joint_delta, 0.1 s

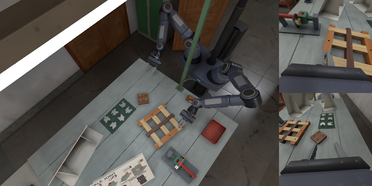R joints 72 39 71 128 44 -25 81, 506 -244 181, 79 21 -57, 26 -97 0, 60. L joints 36 51 38 111 37 -46 110, 600 258 84, 77 12 -63, 16 -99 0, 6. Torso joints 574. Base. Camera 953 365 1251, -21 -41 -89, -80 60 -8

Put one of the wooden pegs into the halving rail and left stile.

L501506498497494500502494 B500500500
